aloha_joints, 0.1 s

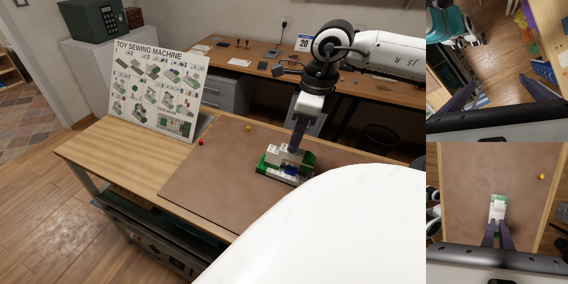R joints 81 108 -76 124 -85 93 -3, 270 -480 997, 0 -1 -100, 33 -95 1, 12. L joints 2 132 25 95 137 -106 21, 333 375 1274, 0 0 -100, 0 100 0, 128. Torso joints 398. Base. Head -43 43. Camera 132 -58 1372, 53 -50 -68, -68 -73 0
[0.031, 2.306, 0.429, 1.661, 2.384, -1.849, 0.367, 1.00, 1.417, 1.878, -1.328, 2.156, -1.486, 1.628, -0.046, 0.10, 0.398, 0.000, 0.000, 0.000, -0.748, 0.752]

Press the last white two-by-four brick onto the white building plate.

[0.029, 2.310, 0.432, 1.657, 2.386, -1.851, 0.367, 1.00, 1.444, 1.902, -1.289, 2.143, -1.455, 1.685, -0.078, 0.10, 0.397, 0.000, 0.000, 0.000, -0.748, 0.752]
